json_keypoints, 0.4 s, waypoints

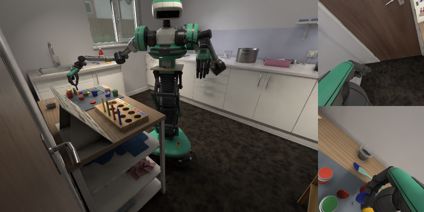R 305 -739 973, 0 -1 -100, 86 -51 1, 0, tips 16 40 124, 24 55 125, 8 53 126, -10 40 59, -21 40 54. L 419 267 1128, 0 0 -100, -100 0 0, 96, tips 15 12 123, 21 -106 124, 4 -106 125, -13 -107 122, -28 -104 102. Base. Camera 1271 239 1347, -86 -22 -46, -23 97 -3
{"right": {"points": [304.9, -738.1, 1093.3, 296.5, -734.2, 973.2, 313.7, -744.4, 973.3], "thumb": [15.6, 39.8, 124.2], "index": [24.1, 54.6, 124.7], "middle": [7.6, 53.1, 125.7], "ring": [-9.6, 40.2, 59.1], "little": [-21.2, 40.1, 53.7]}, "left": {"points": [419.4, 267.0, 1248.1, 361.3, 266.6, 1128.1, 477.3, 266.6, 1128.0], "thumb": [15.0, 12.0, 123.1], "index": [21.1, -105.7, 124.2], "middle": [4.0, -106.2, 125.3], "ring": [-12.6, -106.9, 121.5], "little": [-28.2, -104.4, 102.2]}, "base": [0.0, 0.0, 0.000]}

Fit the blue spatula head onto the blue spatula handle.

{"right": {"points": [352.7, -660.2, 1136.0, 343.8, -656.0, 1015.9, 361.0, -666.1, 1016.0], "thumb": [16.5, 55.1, 118.1], "index": [22.5, 48.1, 122.1], "middle": [6.0, 44.2, 121.5], "ring": [-10.6, 41.9, 56.7], "little": [-21.4, 41.7, 50.6]}, "left": {"points": [419.8, 267.3, 1248.1, 361.7, 266.9, 1128.1, 477.7, 266.8, 1128.0]}, "base": [0.1, -0.1, 0.000]}
